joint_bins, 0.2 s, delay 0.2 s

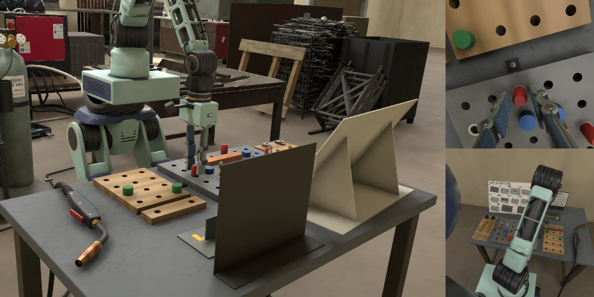R joints 19 41 14 112 -19 30 -82, 479 -63 54, 0 0 -100, -100 0 0, 33. Torso joints 377. Base. Camera 1393 -827 488, -69 65 -31, 67 74 7

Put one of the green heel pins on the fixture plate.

134 122 126 118 138 143 136 70 128 128 128 128
